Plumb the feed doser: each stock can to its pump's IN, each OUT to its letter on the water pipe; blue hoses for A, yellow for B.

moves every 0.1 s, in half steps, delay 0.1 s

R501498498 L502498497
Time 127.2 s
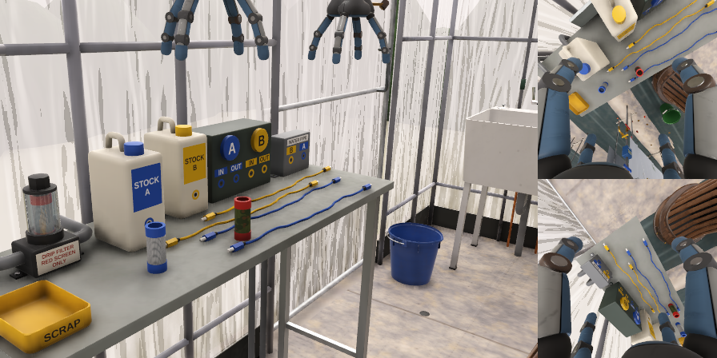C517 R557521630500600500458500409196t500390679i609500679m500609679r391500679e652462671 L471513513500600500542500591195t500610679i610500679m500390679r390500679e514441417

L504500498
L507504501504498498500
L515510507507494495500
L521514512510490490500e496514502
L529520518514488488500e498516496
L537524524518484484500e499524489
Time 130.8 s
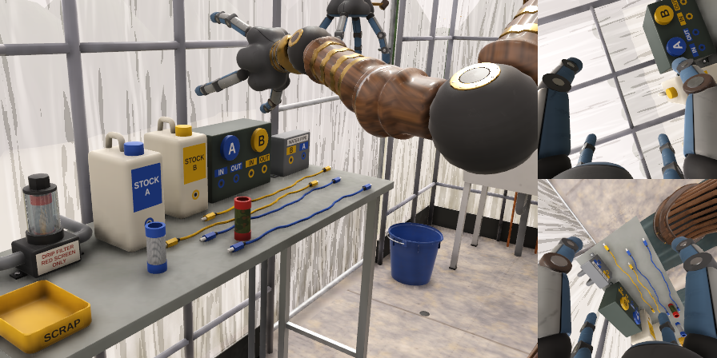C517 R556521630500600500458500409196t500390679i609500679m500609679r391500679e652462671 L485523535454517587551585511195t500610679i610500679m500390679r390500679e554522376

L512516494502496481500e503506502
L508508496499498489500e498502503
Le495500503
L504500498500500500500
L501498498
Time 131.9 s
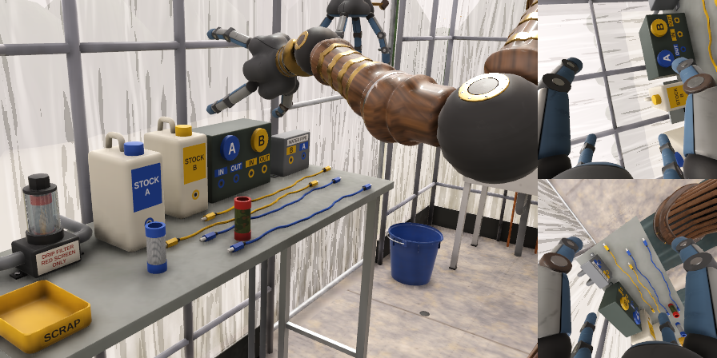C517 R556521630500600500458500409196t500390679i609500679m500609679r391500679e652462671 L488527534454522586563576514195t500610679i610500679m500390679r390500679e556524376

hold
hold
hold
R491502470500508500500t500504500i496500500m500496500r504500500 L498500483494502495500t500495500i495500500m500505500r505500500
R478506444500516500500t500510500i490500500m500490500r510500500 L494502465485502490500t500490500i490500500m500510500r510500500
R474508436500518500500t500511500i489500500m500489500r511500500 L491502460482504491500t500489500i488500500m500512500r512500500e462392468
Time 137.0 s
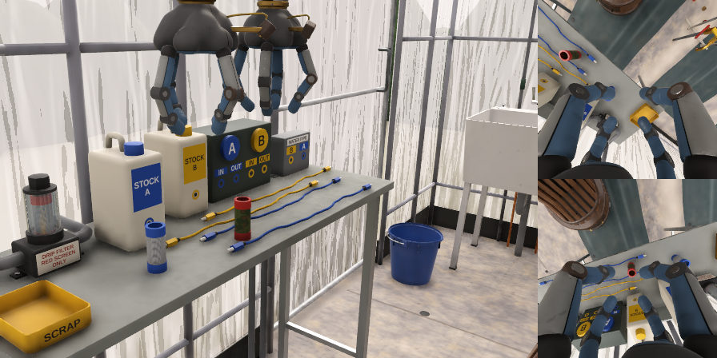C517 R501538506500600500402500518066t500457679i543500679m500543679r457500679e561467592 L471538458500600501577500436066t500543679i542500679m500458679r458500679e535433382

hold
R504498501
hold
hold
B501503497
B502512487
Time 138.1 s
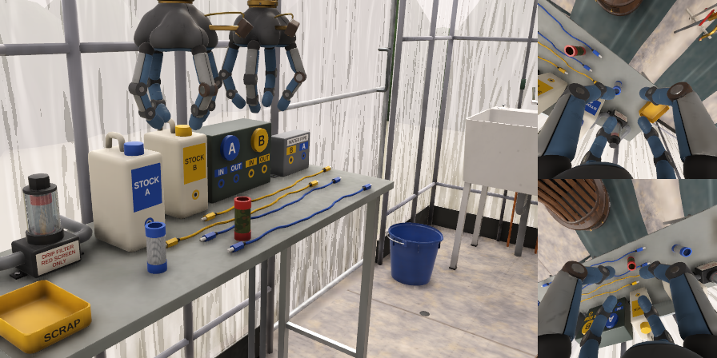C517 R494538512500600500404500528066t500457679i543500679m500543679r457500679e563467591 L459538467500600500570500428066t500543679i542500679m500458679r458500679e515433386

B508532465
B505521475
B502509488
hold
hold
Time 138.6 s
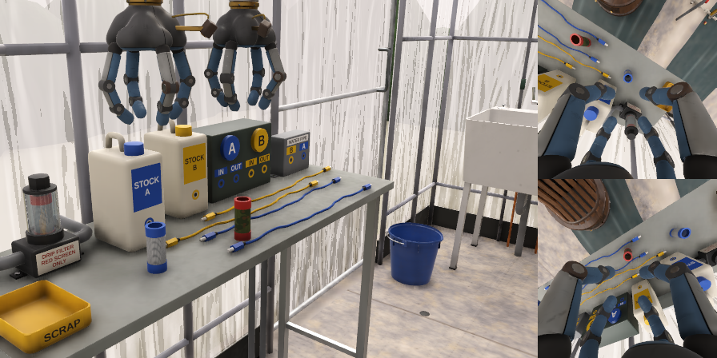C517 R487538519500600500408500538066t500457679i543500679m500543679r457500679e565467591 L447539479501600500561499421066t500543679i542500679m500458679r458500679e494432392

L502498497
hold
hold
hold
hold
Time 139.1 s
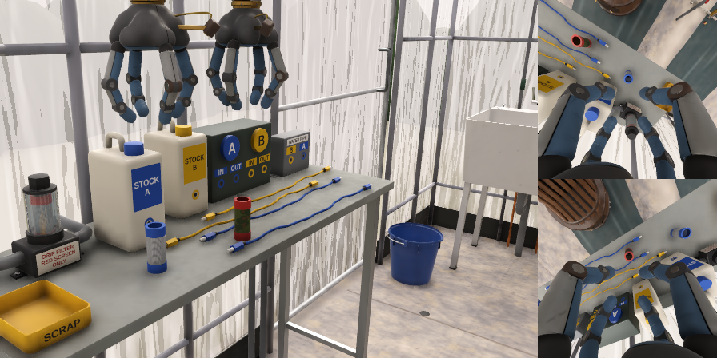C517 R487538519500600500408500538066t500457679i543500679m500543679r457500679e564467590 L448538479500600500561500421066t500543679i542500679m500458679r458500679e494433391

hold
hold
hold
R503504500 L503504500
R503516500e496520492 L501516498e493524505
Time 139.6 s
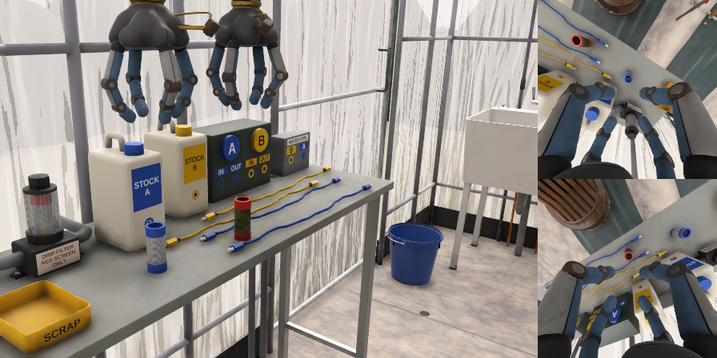C517 R488538519500600500408500538066t500457679i543500679m500543679r457500679e565467590 L448538479500600500561500421066t500543679i542500679m500458679r458500679e494433391

R503528500e497532495 L503528500e495536506
R503538500e497542495 L504538501e496548505
R504546501e497550495 L503544502e493554505
R504546501e497548495 L504544501e493552505
R504540501e497544495 L503540500e495548506
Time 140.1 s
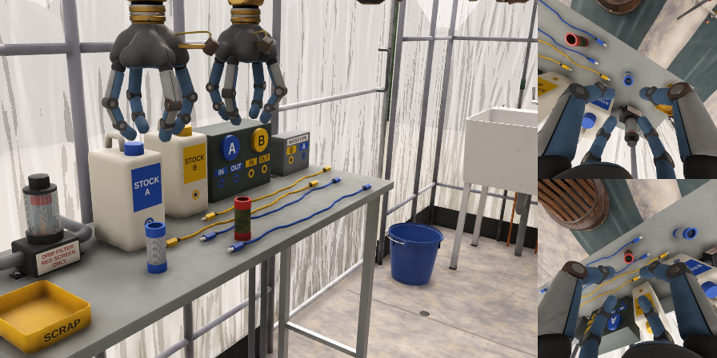C517 R488547519500600500408500538066t500457679i543500679m500543679r457500679e564475590 L448547479501600500561500421066t500543679i542500679m500458679r458500679e494441391

R504540501e497546495 L503540500e496550505
R504544501e497548495 L504544501e493552505
R502536501e497542495 L504536501e495546503
R502532501e495538493 L503530500e496542505
R503534500e497540495 L503534500e496544505
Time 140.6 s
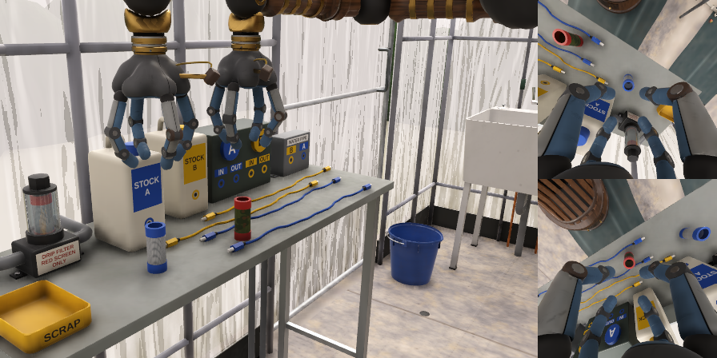C517 R488559519500600500408500538066t500457679i543500679m500543679r457500679e564487590 L448559479500600500561500421066t500543679i542500679m500458679r458500679e494453391

R506538499e497542495 L503538500e495546506
R503538500e497542495 L503538500e495546506
R502538501e497544495 L504538501e496548505
R504540501e497546495 L503540502e496550505
R504542501e497548495 L502540501e496552505
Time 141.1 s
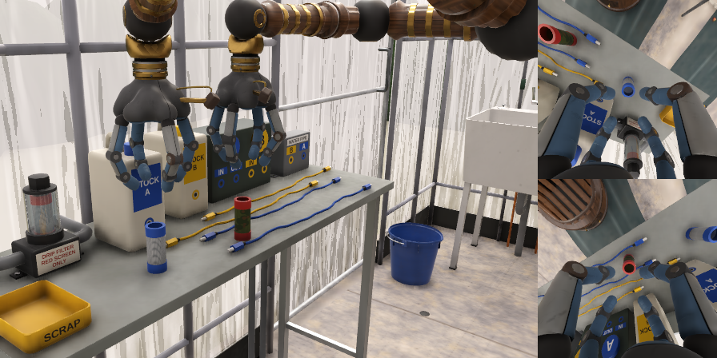C517 R487569519500600500408500538066t500457679i543500679m500543679r457500679e564498590 L448570478500600500561500421066t500543679i542500679m500458679r458500679e494464391

R503540500e497546495 L503538500e496550505
R503532500e497542495 L503532500e498544503
R503520500e497530495 L504520501e498532503
hold
hold
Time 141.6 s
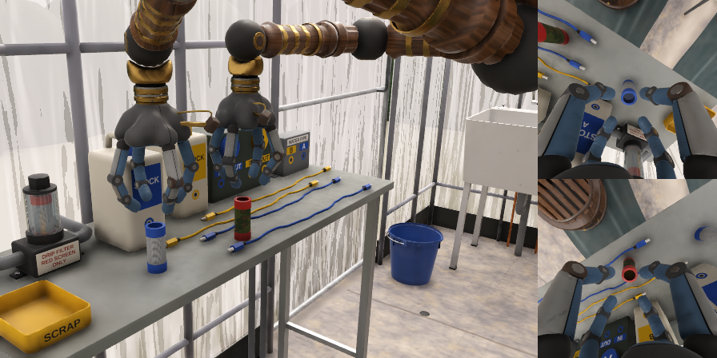C517 R487579519500600500408500538066t500457679i543500679m500543679r457500679e564508590 L448580479500600500561500421066t500543679i542500679m500458679r458500679e494474391

hold
L503500500
hold
R503502500t500502500i498500500m500498500r502500500 L503500500500498500500t500498500i498500500m500502500r502500500
R501520498t500503499i496500499m500496499r504500499 L501508498500488500500t500497499i496500499m500503499r504500499
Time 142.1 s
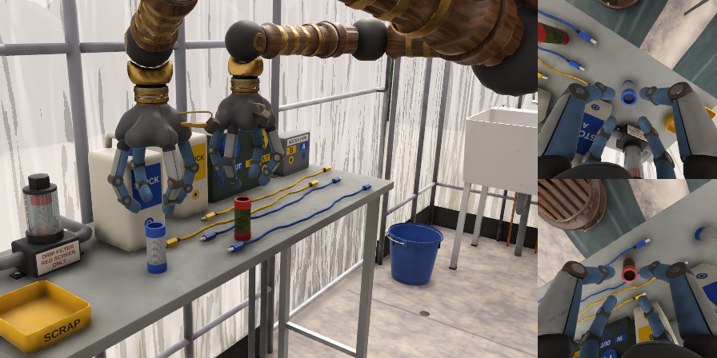C517 R487579519500600500408500538066t500457679i543500679m500543679r457500679e564508590 L448580479500600500561500421066t500543679i542500679m500458679r458500679e494474391

R500540497t500513495i482500493m500482493r518500493 L501518498500476500500t500488496i483500494m500517494r517500494
R500552497t500503500i498500500m500498500r502500500 L498524499500468500500t500498500i498500500m500502500r502500500
R501552498t500507498i490500497m500490497r510500497 L498526499502466501500t500493498i490500497m500510497r510500497e491512511
R501546498t500496503i507500504m500507504r493500504 L500534497500468503500t500504502i506500503m500494503r494500503
R503536500t500496502e496514492 L501538498499474502500
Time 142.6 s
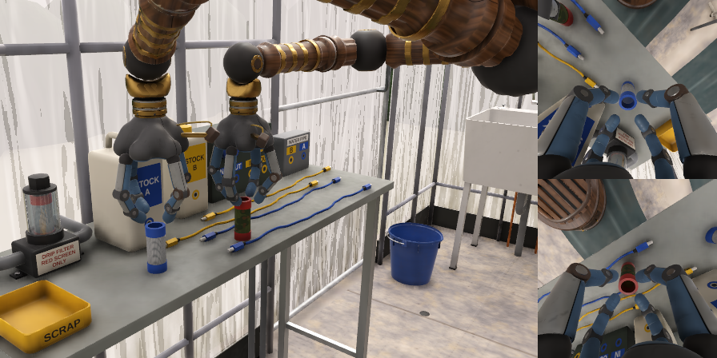C517 R487591518500600500408500538046t500466677i531500676m500531676r469500676e564515589 L447586478500600500579500439046t500534677i532500676m500468676r468500676e493476392

R504522501e498506496 L503540500500484500500
Re498506496 L503538500i503500501r497500501
R503498500500498500500i501500500m500501500r499500500 L503524500
hold
hold
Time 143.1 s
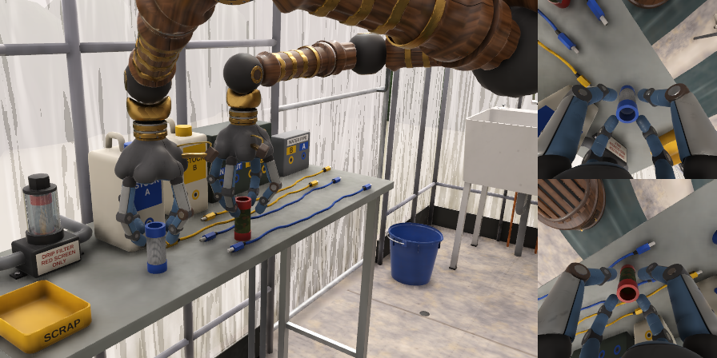C517 R487595518500600500407500537058t500461679i539500679m500539679r461500679e564517588 L447595478500600500585500447057t500539679i538500679m500462679r462500679e491481393

hold
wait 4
L502496501
hold
hold
L504498501
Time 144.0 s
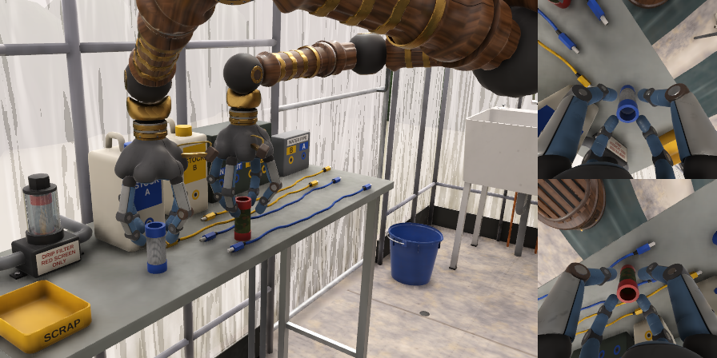C517 R487595518500600500407500537058t500461679i539500679m500539679r461500679e564517588 L447595478500600500585500447057t500539679i538500679m500462679r462500679e491481393

Rt500505500i495500500m500495500r505500500 Lt500495500i495500500m500504500r505500500
Rt500511500i489500500m500489500r511500500 Lt500490500i490500500m500510500r510500500
Rt500512500i488500500m500488500r512500500 Lt500488500i488500500m500512500r512500500
Rt500502499i497500499m500497499r503500499 Lt500495500i495500500m500505500r505500500
Rt500505498i493500497m500492497r507500497 Lt500497499i494500498m500506498r506500498
Rt500504500i495500500m500495500r505500500 Lt500494497i490500495m500510495r511500495
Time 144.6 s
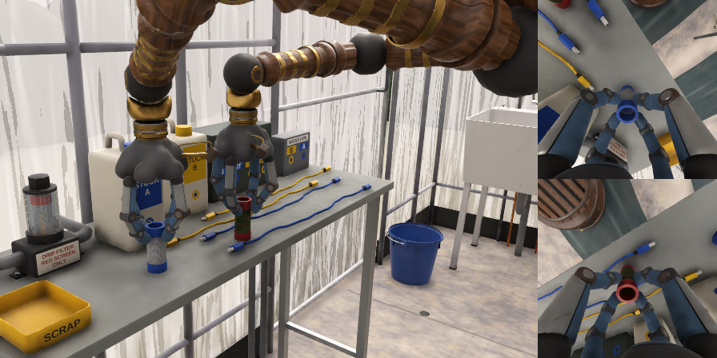C517 R487595518500600500407500537038t500471678i529500678m500529678r471500678e564517588 L447595478500600500585500447037t500528679i528500679m500472679r472500679e491481393

Rt500502499i497500499m500497499r503500499 Lt500495498i493500497m500506497r507500497
Rt500504498i493500497m500493497r506500497 Li493500497m500506498r507500497
R504498501t500506496i489500494m500489494r510500494 Lt500495498r507500497
Ri490500495m500490495 Li492500497m500507497r508500497
R503492500 L504494501
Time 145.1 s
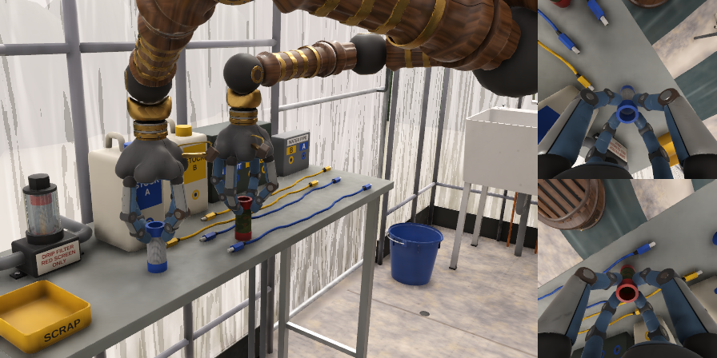C517 R487595518500600500407500537032t500474678i526500678m500526678r474500677e564517588 L447595478500600500585500447033t500526678i526500678m500473678r474500678e491481393

R503484500r509500496 L504484501
R503478500 L503480500i492499497m499507497
R503478500
R504484501
R503492502 L503498500
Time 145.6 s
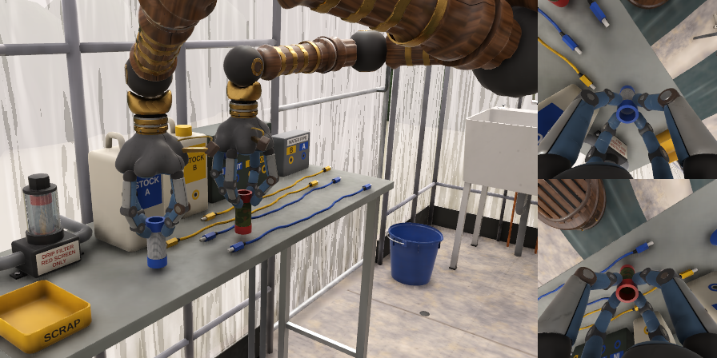C517 R487591518500600500407500537032t500474678i526500678m500526678r474500677e564515589 L447592478500600500585500447033t500526678i526500678m500474678r474500678e492480393

R502496501
Li492500496r509501496
Lm500508497
R503486502 L497496500t500495498i491500496
R504460508 L486496499t500494497m500508496
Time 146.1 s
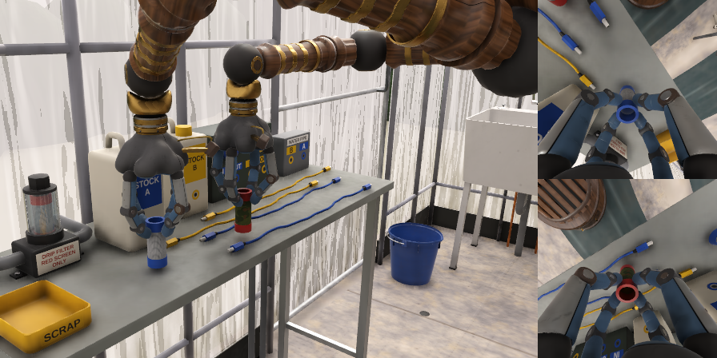C517 R487590518500600500407500537032t500474678i526500678m500526678r474500677e564515589 L447592478500600500585500447033t500526678i526500678m500474678r474500678e492480393

R507434521e506466512 L476498499
R510420539e513456525 L473498499
R514422557500502500500e521458534 L474498500
R516428571 L474500500e492512514
R517432579500500500500 L479504501
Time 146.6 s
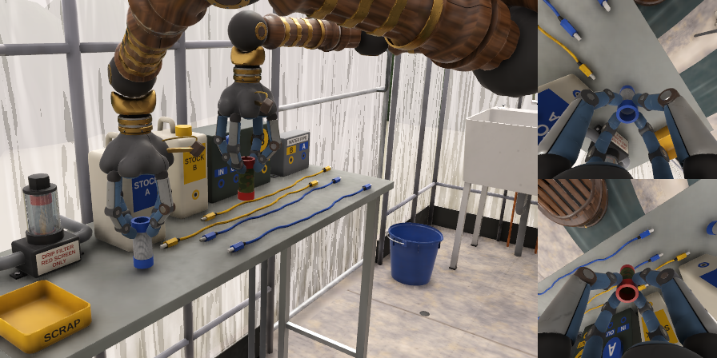C517 R488572528500600500408500538032t500474678i526500678m500526678r474500677e567505595 L440593478501600500585500447033t500526678i526500678m500474678r474500678e490482394

R515434581 L488510499
R517436579 L498514499
R517436579 L503504500500500503500
R517434579e529470531 L504498501
R517434579e533462529
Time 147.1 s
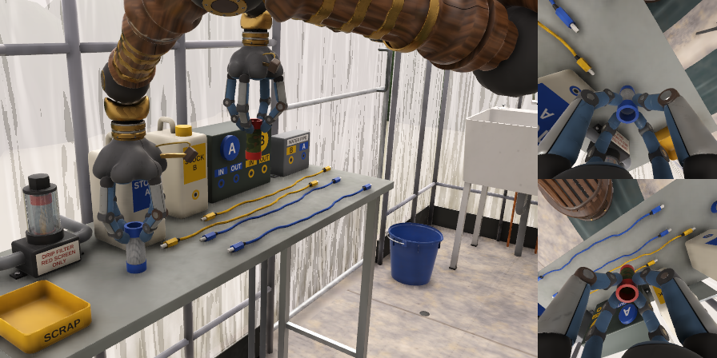C517 R492555550499600500407500538032t500474678i526500678m500526678r474500677e577497608 L437595478500600500585500447033t500526678i526500678m500474678r474500678e489484396

R517438582
R515442585
R509448589
R506460593e524482519 Li491499496m499508497r510500496
R500474597e520488516
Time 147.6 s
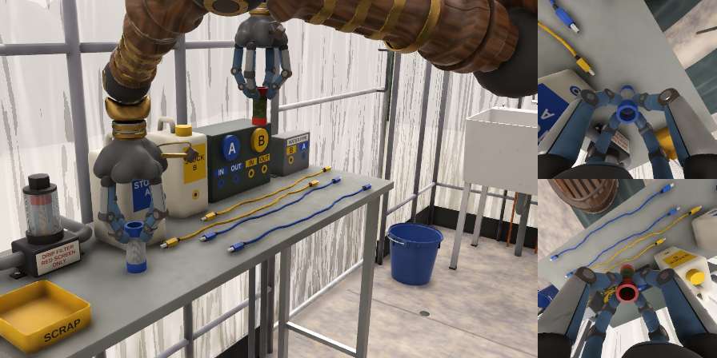C517 R495539573500600500407500538032t500474678i526500678m500526678r474500677e587489617 L437595478499600500585501447033t500526678i526500678m500474678r474500678e489484396

R495486600e514496511
R492496601e511504509 Lr510500495
R489500601e506504505 Lm500509496
R488502600e500504500
R488502600e494504495 Li490500496r511500495
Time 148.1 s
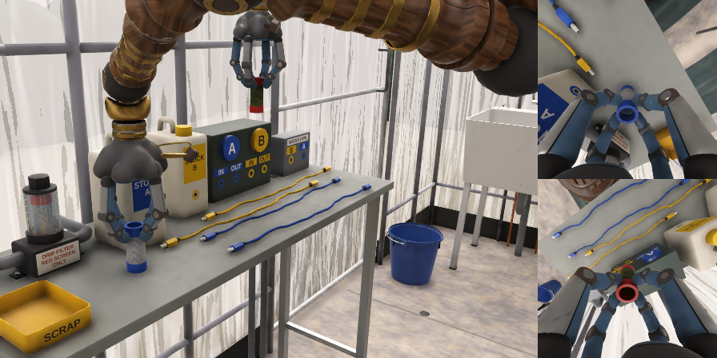C517 R492537601500600499407500538032t500474678i526500678m500526678r474500677e593488621 L437595478499600500585501447033t500526678i526500678m500474678r474500678e489484396

R490504597
R492512588 Li489500495
R494526566 Lm499510495
R497540533
R499544507 Li489499495r511501495
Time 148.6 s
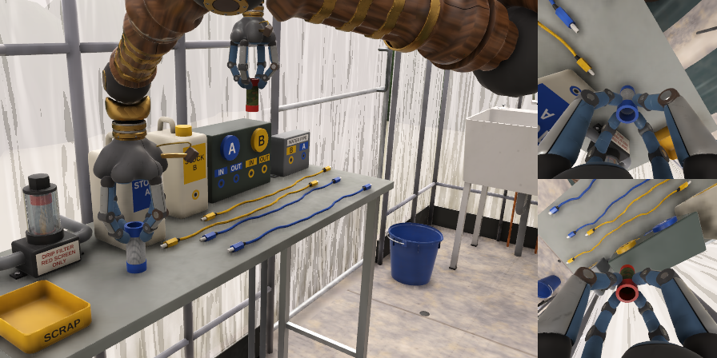C517 R488542623500600499407501538032t500474678i526500678m500526678r474500677e592490621 L437595478499600500585501447032t500526678i526500678m500474678r474500678e489484395

R501536498
R504522498e497508498
R506510499e495500496
Re494504495
hold
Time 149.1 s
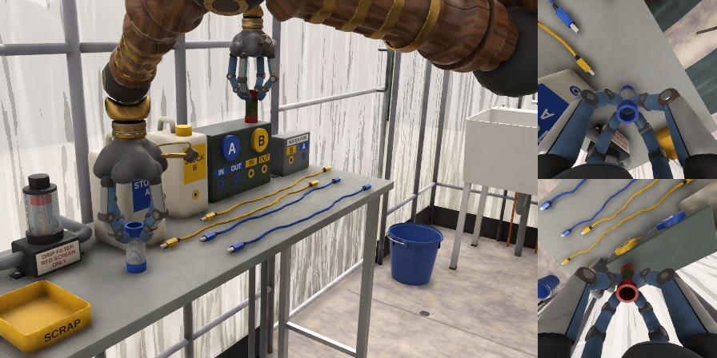C517 R488549623500600500407500538032t500474678i526500678m500526678r474500677e592493622 L437595478499600500585501447032t500526678i526500678m500474678r474500678e489484395

R503498500
Rt500503499i495500498m500495498r505500498 Lt500497499i494500497m500505498r506500497
Rt500501500i499500500m500499500r501500500 Lt500499500i499500500m500501500r501500500
Rt500499500i501500500m500501500r499500500 Lt500501500i501500500m500499500r499500500
Rt500498500i501500500m500501500r499500500 Lt500501500i502500500m500498500r499500500
Rt500498499i502500499m500502499r498500499 Lt500502499m500498499r498500499
Rt500497500i503500500m500503500r497500500 Lt500503500i503500500m500498500r498500500
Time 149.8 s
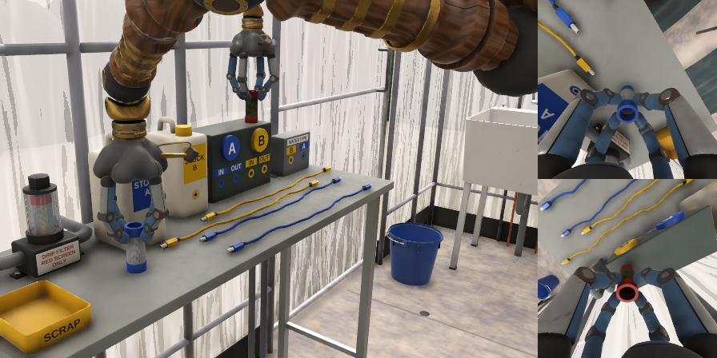C517 R488549623500600500407500538036t500472678i527500678m500527678r473500678e592494622 L437595478499600500585501447036t500528678i528500679m500472678r472500679e489484395

Rt500492500i509500500m500509500r492500500 Lt500508500i509500500m500492500r491500500
Rt500493501i508500501r492500501 Lt500508500
Rt500495501i506500501m500507501 Lt500506500m500493500
Rt500498501i503500501r497500501 Lm500496501
Lt500501501
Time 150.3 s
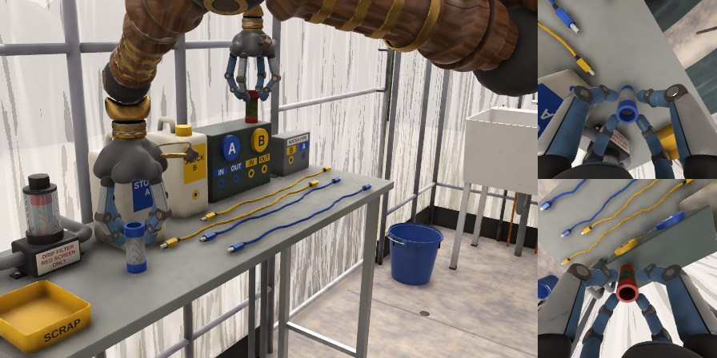C517 R488549623500600500407500538053t500464678i536500678m500536678r464500678e592494622 L437595478499600500585501447053t500537678i536500679m500464678r464500678e489484395

Rt500499500r499500500 Li501500500r499500500
Ri501500500r499500500
hold
R504490501 L503490500
R504474501 L503474500
R504458501 L503458500
R504450498 L503448500e503474510
